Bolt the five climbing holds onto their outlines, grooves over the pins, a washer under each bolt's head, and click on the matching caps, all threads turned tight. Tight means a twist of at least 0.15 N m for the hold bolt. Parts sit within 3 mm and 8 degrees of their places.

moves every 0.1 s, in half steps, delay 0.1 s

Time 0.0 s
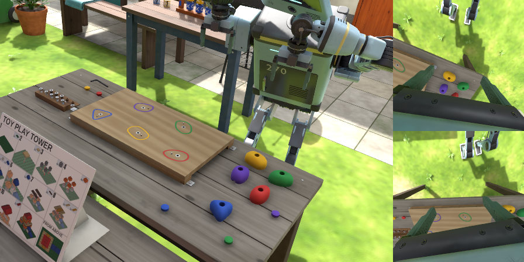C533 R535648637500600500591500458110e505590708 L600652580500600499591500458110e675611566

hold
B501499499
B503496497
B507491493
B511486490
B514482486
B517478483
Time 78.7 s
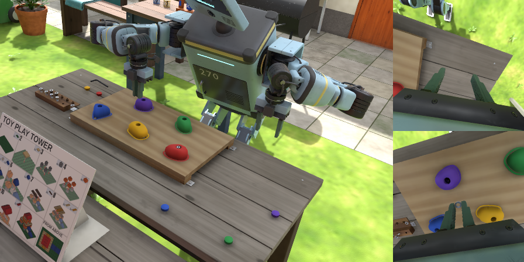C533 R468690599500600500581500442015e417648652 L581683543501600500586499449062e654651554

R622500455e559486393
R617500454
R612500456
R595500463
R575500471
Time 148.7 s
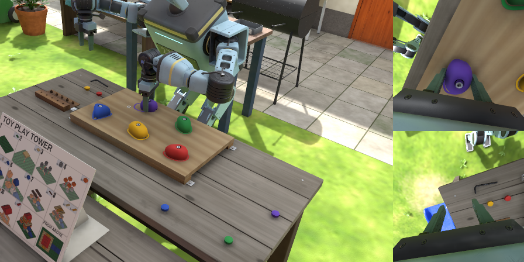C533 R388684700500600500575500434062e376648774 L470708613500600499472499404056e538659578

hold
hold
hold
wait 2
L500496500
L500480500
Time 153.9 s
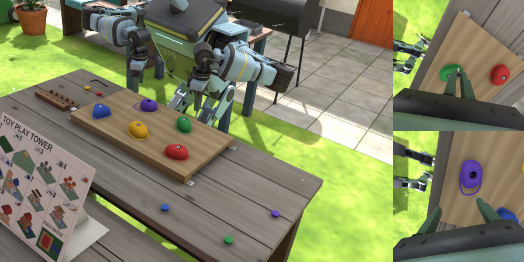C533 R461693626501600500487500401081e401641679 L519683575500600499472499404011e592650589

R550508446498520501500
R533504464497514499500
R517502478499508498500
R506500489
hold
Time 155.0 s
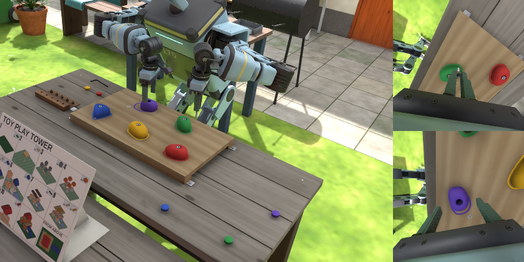C533 R472699615501600500473500404081e416644669 L519683575500600499472499404011e592650589

R499546498e496518501
R500540500498502501500
R500534500
R500522500500500500500
hold
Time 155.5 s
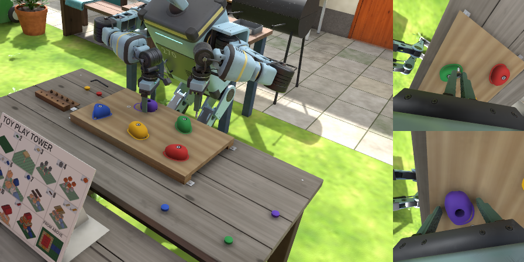C533 R472709614501600499473500404081e416649669 L519683575500600499472499404011e592650589

R500500500
R500500500500500500466
hold
hold
hold
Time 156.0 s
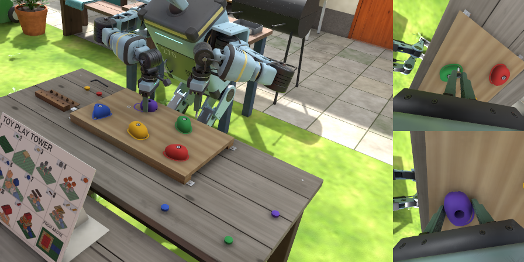C533 R472709614501600500473500404056e416649669 L519683575500600499472499404011e592650589

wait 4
R500498500
R500486500
R498476501
R491480504
R481488505
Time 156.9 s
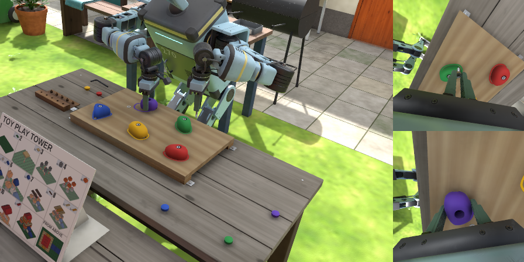C533 R471706614501600499473500404055e415647669 L519683575500600499472499404011e592650589

R474494506
R472498506
R483500505
hold
hold
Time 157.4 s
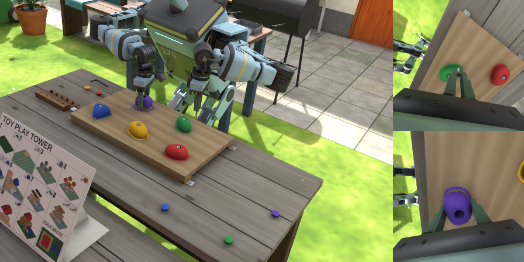C533 R466705616501600499473500404055e411647671 L519683575500600499472499404011e592650589

hold
R502508499
R502516499
R502520499
R500516500
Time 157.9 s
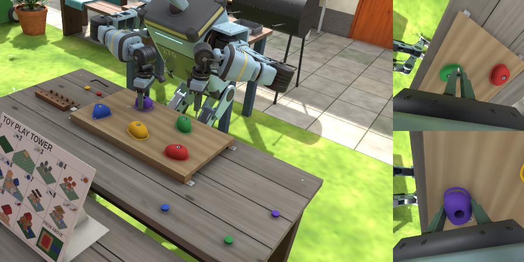C533 R466707616501600500473500404055e412649671 L519683575500600499472499404011e592650589

R500510500
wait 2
R500500500
R498500501
hold
R500500500500500500521
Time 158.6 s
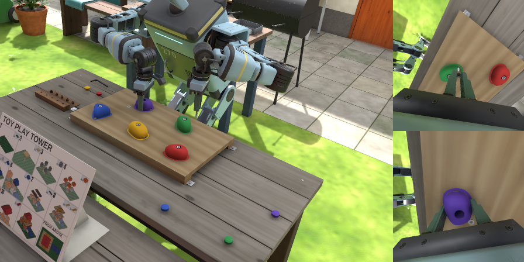C533 R466709616501600500473500404055e412650671 L519683575500600499472499404011e592650589

R500500500
hold
hold
R500492500
R500458500e499474503
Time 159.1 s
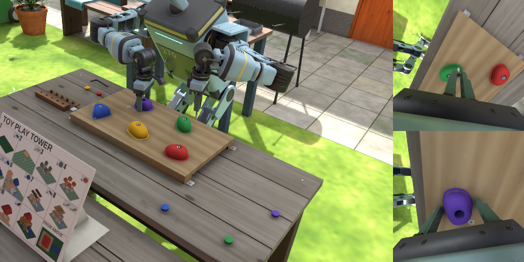C533 R466709616501600500473500404076e412650671 L519683575500600499472499404011e592650589

R498426501500492500460e503454501
R489432500500466500460e496462506
R480456497500438500460e490482508
R471482496500416500469e488496507
R468494495502402499500e486506508
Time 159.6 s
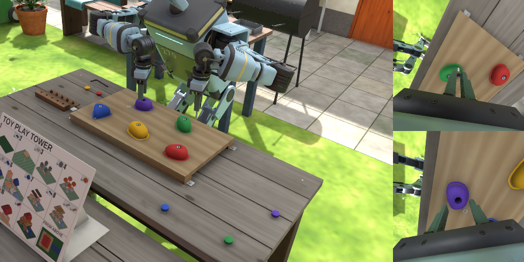C533 R463695615501600499505499400036e410642673 L519683575500600499472499404011e592650589

R466502494503398501500e486512508
R466508494500402500500e486508508
R464528495500422500500e481516512
R464546497500446500500
R473550498500470500500
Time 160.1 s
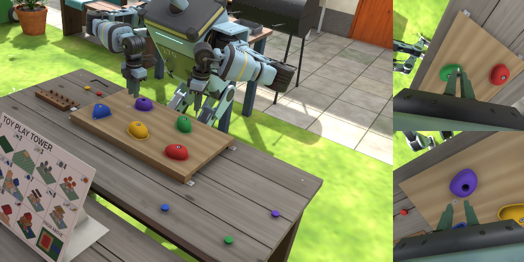C533 R454699614501600500576499435026e405647675 L519683575500600499472499404011e592650589

R484538498
R493522498
hold
R500500500
hold
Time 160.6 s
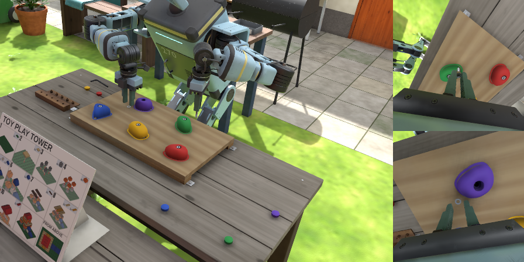C533 R450706614501600500581499441026e404650676 L519683575500600499472499404011e592650589

hold
R500508500
R500518500
R500524500
R500520500
R501512502
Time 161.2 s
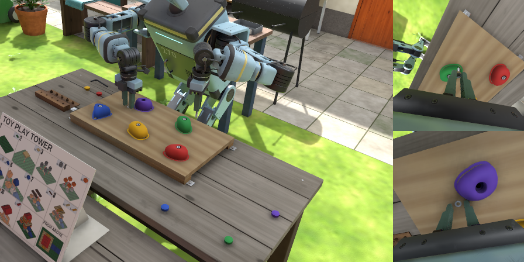C533 R450710614501600500581499441026e404652676 L519683575500600499472499404011e592650589

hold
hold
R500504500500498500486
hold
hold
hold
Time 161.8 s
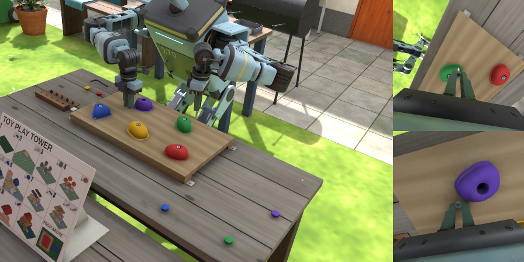C533 R450710614501600499581499442014e404652676 L519683575500600499472499404011e592650589

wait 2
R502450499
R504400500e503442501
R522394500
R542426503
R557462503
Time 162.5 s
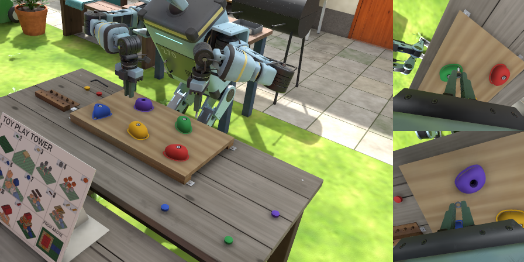C533 R453693614501600499582499442015e407642675 L519683575500600499472499404011e592650589

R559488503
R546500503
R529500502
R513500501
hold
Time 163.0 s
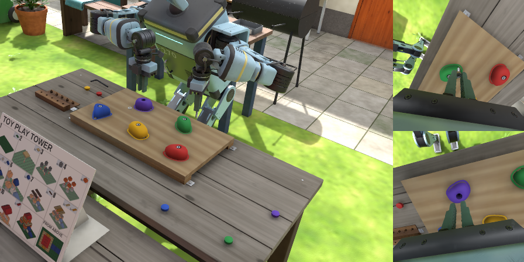C533 R465690615501600499582499442012e413641671 L519683575500600499472499404011e592650589

hold
R459526488500500500514
R422552477
R421562479
R447554486
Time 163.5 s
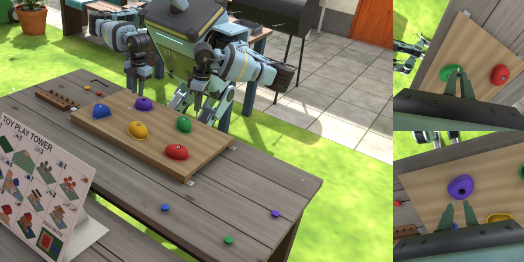C533 R455697612501600500581499442026e408647674 L519683575500600499472499404011e592650589

R476540492
R492526497
R500514500
hold
hold
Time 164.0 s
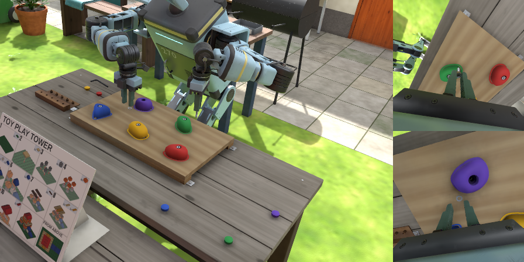C533 R450705610501600499582499442026e406650674 L519683575500600499472499404011e592650589

hold
R505512502500500500497
R510526505
R510528503e502508499
R504522500
R500512500
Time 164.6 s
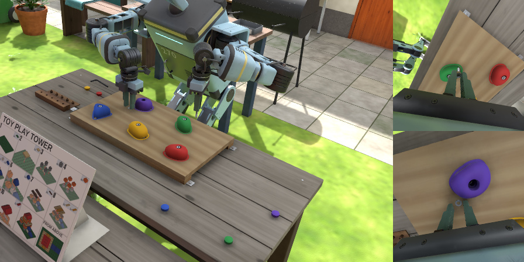C533 R452709611501600499581499442023e407652674 L519683575500600499472499404011e592650589

hold
R500502500500500500489
hold
hold
hold
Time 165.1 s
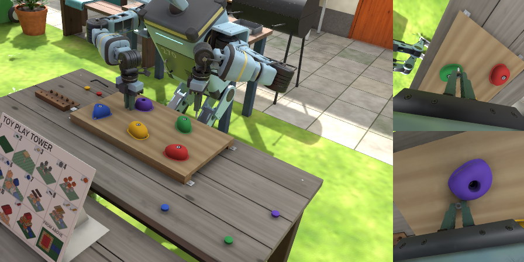C533 R452710611501600499581499442014e407653674 L519683575500600499472499404011e592650589

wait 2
R500496500
R500486500
R500468500
R500454500
R501448502
R505448502
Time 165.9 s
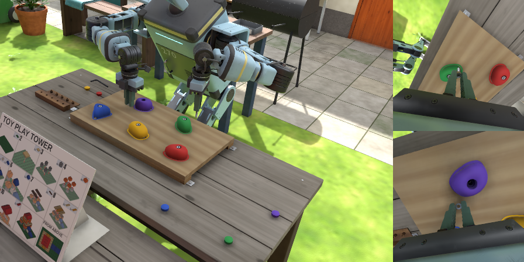C533 R452704611501600499581499442014e407650674 L519683575500600499472499404011e592650589

R515456505
R529464508
R541474512e518476491
R544478515e518480491
R542482514
